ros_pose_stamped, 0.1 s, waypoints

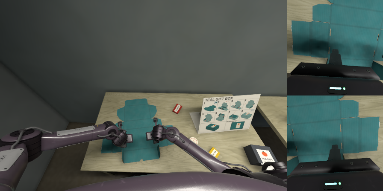R 392 -103 82, 24 5 -97, 1 -100 -5, 0. L 390 82 81, 24 -5 -97, 1 -100 5, 0. Base. Camera 133 -9 861, 63 -7 -77, -11 -99 0
right_pose: {position: {x: 0.3919, y: -0.1033, z: 0.0821}, orientation: {x: -0.992, y: -0.002, z: -0.120, w: 0.025}}
right_gripper: {position: 0.0000}
left_pose: {position: {x: 0.3905, y: 0.0822, z: 0.0813}, orientation: {x: 0.992, y: 0.006, z: 0.120, w: 0.023}}
left_gripper: {position: 0.0000}
base: {forward: 0.0000, left: 0.0000, turn_left: 0.000}

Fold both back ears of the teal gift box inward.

right_pose: {position: {x: 0.4491, y: -0.1638, z: 0.0674}, orientation: {x: -0.997, y: -0.011, z: -0.075, w: 0.017}}
right_gripper: {position: 0.0004}
left_pose: {position: {x: 0.4465, y: 0.1438, z: 0.0683}, orientation: {x: 0.997, y: -0.003, z: 0.072, w: 0.014}}
left_gripper: {position: 0.0001}
base: {forward: 0.0002, left: 0.0006, turn_left: 0.000}
